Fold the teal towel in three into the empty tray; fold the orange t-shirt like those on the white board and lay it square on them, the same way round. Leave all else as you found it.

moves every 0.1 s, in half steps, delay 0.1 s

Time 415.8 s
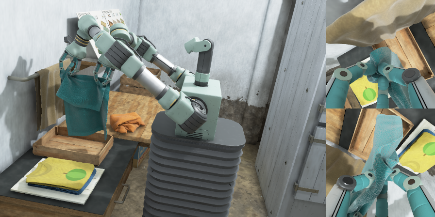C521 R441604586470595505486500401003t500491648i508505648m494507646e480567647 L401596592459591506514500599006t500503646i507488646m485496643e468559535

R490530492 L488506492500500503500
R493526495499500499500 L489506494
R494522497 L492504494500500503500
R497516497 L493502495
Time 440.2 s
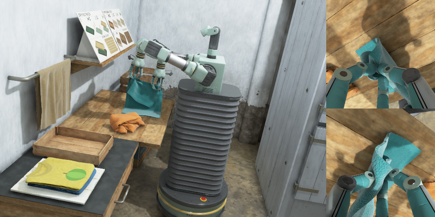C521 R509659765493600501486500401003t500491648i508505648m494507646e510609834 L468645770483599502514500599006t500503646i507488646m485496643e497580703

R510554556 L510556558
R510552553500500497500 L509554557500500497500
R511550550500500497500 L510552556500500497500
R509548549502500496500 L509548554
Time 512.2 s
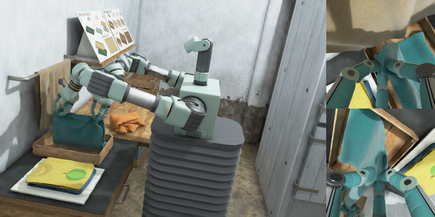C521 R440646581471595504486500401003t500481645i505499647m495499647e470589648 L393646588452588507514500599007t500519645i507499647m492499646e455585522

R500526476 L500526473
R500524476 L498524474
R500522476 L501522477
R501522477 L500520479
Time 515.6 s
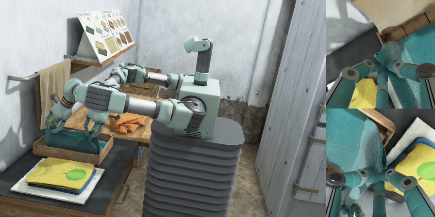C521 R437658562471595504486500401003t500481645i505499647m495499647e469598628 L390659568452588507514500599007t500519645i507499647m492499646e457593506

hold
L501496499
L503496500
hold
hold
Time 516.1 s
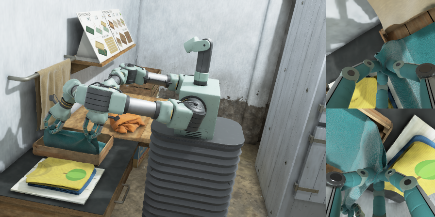C521 R437658560470595504486500401003t500481645i505499647m495499647e469599627 L390659566453588507514500599007t500519645i507499647m492499646e457593505

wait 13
R503498497 L501496499
R502496493 L500496494
R502496490 L501496489
R502496487 L501496486
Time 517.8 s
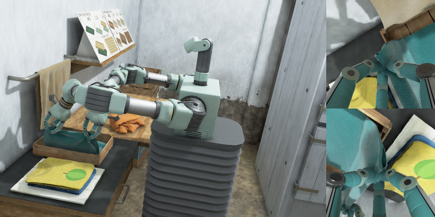C521 R436658559471595504486500401003t500481645i505499647m495499647e469599625 L390659566453588507514500599007t500519645i507499647m492499646e457593504

R501496486 L502496485
R501496483 L501494483
R501496483 L501494483
R501496486 L501496486
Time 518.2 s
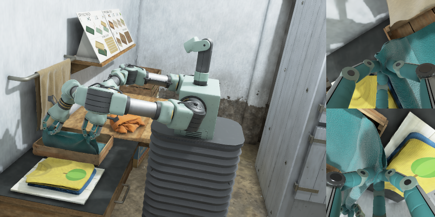C521 R436658556471595504486500401003t500481645i505499647m495499647e469599622 L390658562453588507514500599007t500519645i507499647m492499646e458593502

R501494489 L501496489
R500496492 L500496492
hold
L503496497
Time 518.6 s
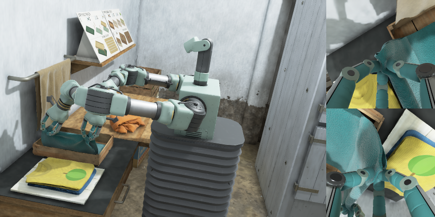C521 R436658554471595504486500401003t500481645i505499647m495499647e470599620 L389658560453588507514500599007t500519645i507499647m492499646e458593500

R503496500
hold
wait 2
R504496510 L504494510
R505494517 L504492516
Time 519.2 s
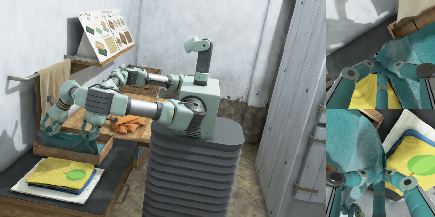C521 R436658554471595504486500401003t500481645i505499647m495499647e470599620 L389658560453588507514500599007t500519645i507499647m492499646e458593500

R506492524 L505492523
R506490524 L506492524
R507490526 L507492526499498501500
R507492526497500500500 L506492527
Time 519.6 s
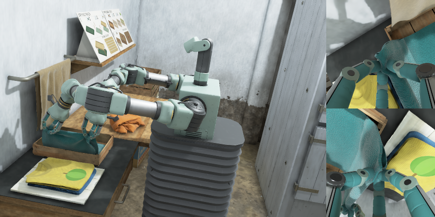C521 R436657557470595504486500401003t500481645i505499647m495499647e469598623 L390657563453588507514500599007t500519645i507499647m492499646e458592502

R507494529 L507492529
R506494530 L506492530497500500500
R507494531 L508492533
R507494534 L508494533
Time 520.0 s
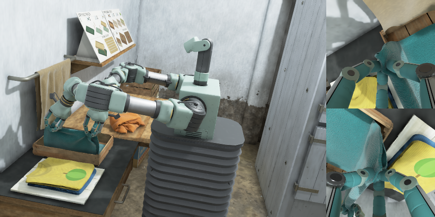C521 R437657562470595503486499401003t500481645i505499647m495499647e469597629 L390657568452588506513501599006t500519645i507499647m492499646e457591506

R507496534 L508496533
R508496536497498500500 L507496534
R508496536 L507498537499498501500
R507496537 L507496537
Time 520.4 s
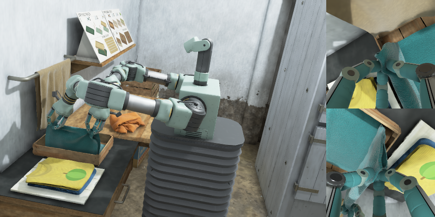C521 R438656567470595502486498401003t500481645i505499647m495499647e468597635 L391656574452588505513501599006t500519645i507498647m492499646e455591511

R507498537499500501500 L508498539496498501500
R508502539497500500500 L508500539
R508506539496500501500 L508504539496500501500
R508508541 L508508539497498500500
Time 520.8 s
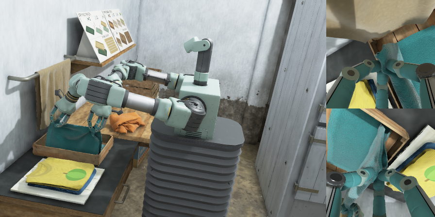C521 R439656575470595500487496401003t500481645i505500647m495499647e468598645 L392656581452588503512503599006t500519645i507498647m492499646e454590520

R508512539496498501500 L508512539496498501500
R508514539 L508516539
R508516539496498501500 L508516539496498501500
R508516539 L508516539
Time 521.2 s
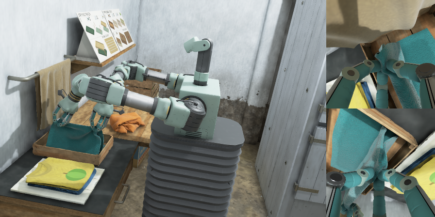C521 R440659582470595498488494401003t500481645i505500647m495500647e469601653 L393659588452588500511506599006t500518645i507498647m492499646e453592527

R508518539494498500500 L507516537496498501500
R507518537494498500500 L508518536496498501500
R507520534494498500500 L508520536494498503500
R507520534496500501500 L508520533494496503500
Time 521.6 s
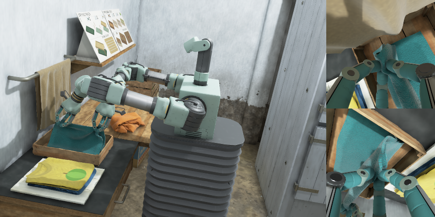C521 R441663588470595494489491401003t500481645i505500647m495500647e471605661 L394663594452587497510508599006t500518645i507498647m492499646e453594535

R508522533494500500500 L507522531494496503500t500478488
R507522531493498501500 L507522531496496501500
R506522530 L507524531496498501500
R507524529494498503500 L507524529494498500500
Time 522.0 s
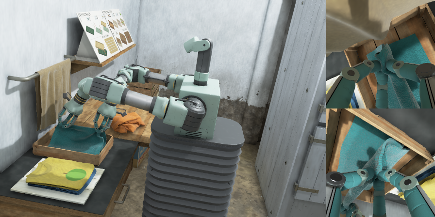C521 R441667593469595491490488401003t500481645i505500647m495500647e472609667 L395667600451587494507511599006t500518645i507498647m492499646e453596542

R506524527496498501500 L506522527494498500500
R507524526494498500500 L507522526496498501500
R505522526496498501500 L506522524496498501500
R506522524496500501500 L506522522496498501500
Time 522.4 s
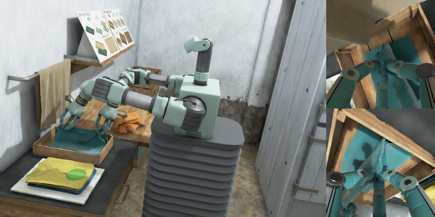C521 R442672599469594487491484402003t500481645i505500647m495500647e476615676 L396672605451587490506515599006t500518644i507498647m492499646e454600551

R505522523496498501500 L505522523496498501500
R505522520494498500500 L506522522496498501500
R505522520 L506522519496498501500
R505520517496500501500 L505520517496498501500
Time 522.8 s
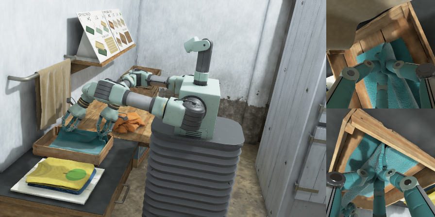C521 R443676603469594484492481402003t500481645i505500647m495500647e479619681 L396677610451586487504518598006t500518644i507498647m492499646e456604558

R505520517496500501500 L504518516
R505520514496498501500 L506518516496498501500
R505518514 L504518513
R504516513497498500500 L505516512
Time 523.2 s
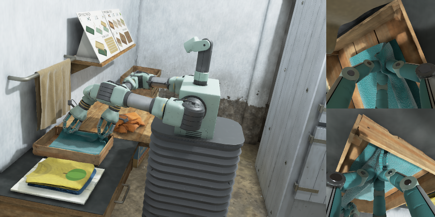C521 R443681607468593482493478403003t500481645i505500647m495500647e481623685 L397681613451586484503520598006t500518644i507498647m492499646e457607564

R504514510496500501500 L502516509499498501500
R502514509 L505512509499498501500
R504508504 L504508504
hold
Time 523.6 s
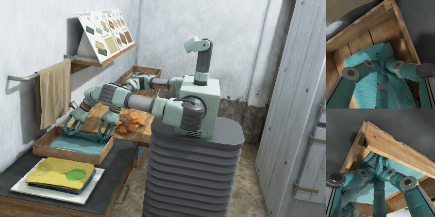C521 R443684609468593480493476403003t500481645i505500647m495500647e484626687 L397684615450585482502521598006t500518644i507498647m492499646e459610567

hold
hold
hold
hold
R502498496 L502496496
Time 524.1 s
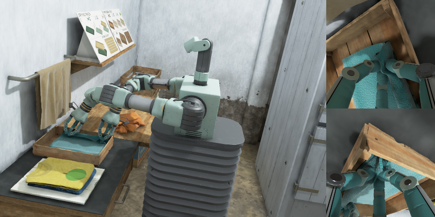C521 R444684609468593480493476403003t500481645i505500647m495500647e484626688 L397684615450585482502521598006t500518644i507498647m492499646e459610567

R500498494
hold
R502498496 L503498494
hold
hold
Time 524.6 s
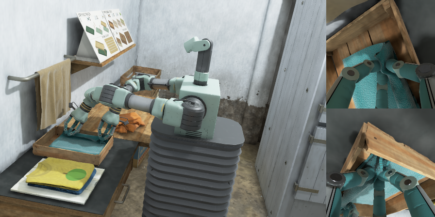C521 R443684609468593480493476403003t500481645i505500647m495500647e483626687 L397684615450585482502521598006t500518644i507498647m492499646e458610566

hold
Le501518504
Le501524501
Le501530499
R501496499e500500500 L503496497497500500500e501530501
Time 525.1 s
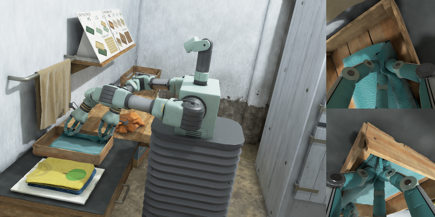C521 R443684609468593480493476403003t500481645i505500647m495500647e483626687 L397684615450585482502521598006t500518644i507498647m492499646e458611566

R503494500496498501500e507506507 L503494500496498501500
R503492503493498501500 L503492503493496501500
R504490507489496502500 L503490506491494502500
R504488510489496502500 L504488507489494502500
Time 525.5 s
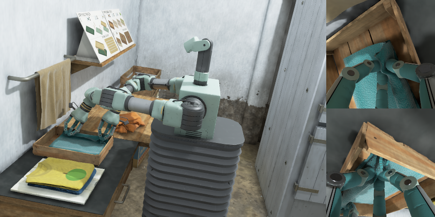C521 R443683609468592477494474404003t500481645i505500647m495500647e485627689 L397684615450584479500524597006t500518644i507498647m492499646e460614569

R504488510486494502500 L504488507486492502500
R502488509486496502500 L504486507486492502500
R502488509484496504500 L505486509486492502500
R504488507486496502500 L505486512489496502500
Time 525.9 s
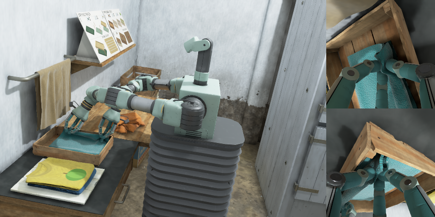C521 R444682611467589468498465406003t500482645i505500647m495500647e490629695 L397682617451582470495532595006t500518644i507498647m492499646e465616579

R503490506489496502500t500522488 L508486512491498502500e538542547
R503492503492496500500 L507488502494498503500e523550525
R501494501496498501500 L506494489496496501500e515544513
hold
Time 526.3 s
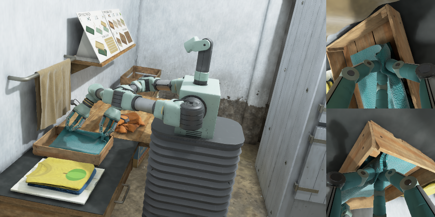C521 R444680612467586462500459409003t500482644i505500647m495500647e493630698 L398680620451580465494537593006t500518644i507498647m492499646e469620584

hold
L506496495
hold
hold
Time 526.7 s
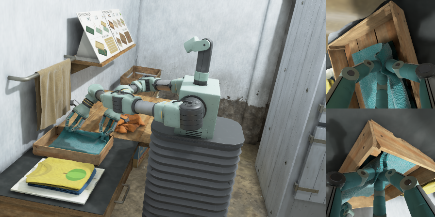C521 R444680612467586461500459409003t500482644i505500647m495500647e493631698 L398680618451579464493538592006t500518644i507498647m492498646e470623584

R502496490 L502494490
R501492483500500497500 L498492483
R500490476 L497490476
R498488472502500496500 L497488470e477486466
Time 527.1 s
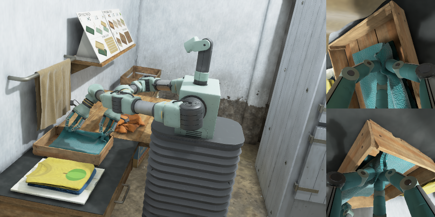C521 R444680611468586461500459409003t500482644i505500647m495500647e492630696 L397680617451579463492538592006t500518644i507498647m492498646e468623581

R499486469 L499486466503500500500e469480458
R499484466503502497500 L499482463e471474453
R499482463503502497500 L497482462504500499500e472474455
R497482462503502494500 L497480462e478472455
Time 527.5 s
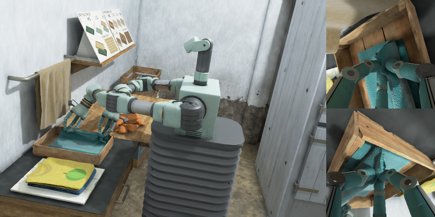C521 R443678606469587462499459409003t500482644i505500647m495500647e488629693 L396678612451579464493537593006t500518644i507498647m492498646e463620574

R498480459 L496480457503502500500e475472455
R498478459503500494500 L496478457503502500500e480466451
R498476456504500496500 L495474456504502499500e480464451
R498474456504500496500e477488472 L495474456504502499500e484464455
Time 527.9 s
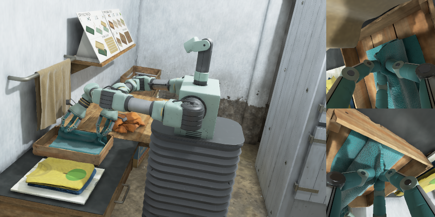C521 R442675598472589464497461408003t500482644i505500647m495500647e482625684 L395675605450580466494535593006t500518644i507498647m492498646e457611562

R498472456503502494500e472480455 L494472454504502499500e488464454
R498470456503502494500e472474455 L495470456504502499500e488462457
R498470453503502494500 L495470456504502499500
R499472455504500496500 L495470456504502499500
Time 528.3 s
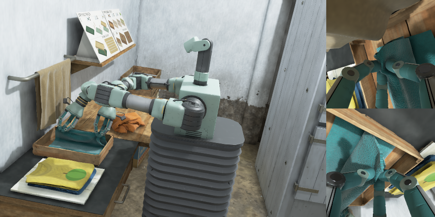C521 R441670591474590466495464407003t500482644i505500647m495500647e477621676 L394670597451582469495533594006t500518644i507498647m492499646e454604553

R498472456504500496500 L495470456503502500500
R498472456504500496500 L493470457504502502500
R498472459503502494500 L495472459504502502500
R499472460503502494500 L493472460506502500500
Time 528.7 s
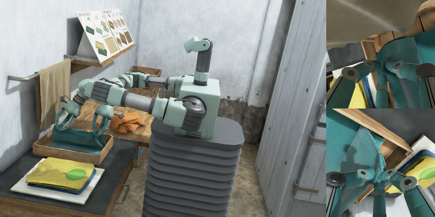C521 R440666583477592468494466406003t500482645i505500647m495500647e473617668 L393666590451582472497531595006t500518644i507498647m492499646e453599544

R497472462 L495472462
R499474463503500497500 L495472464503502500500
R499476466504500496500 L496474466503502500500
R501476469 L496474469503502500500
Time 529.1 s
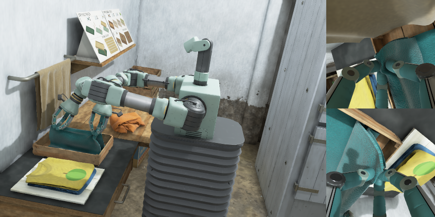C521 R439661576479593470492468406003t500482645i505500647m495500647e470613660 L392662583451583474498528596006t500518644i507498647m492499646e452596536

R501478472503500497500 L496478471503502500500
R501480475502502496500 L497480476503502500500
R500482479 L497482481
R501486483501500499500 L496482484
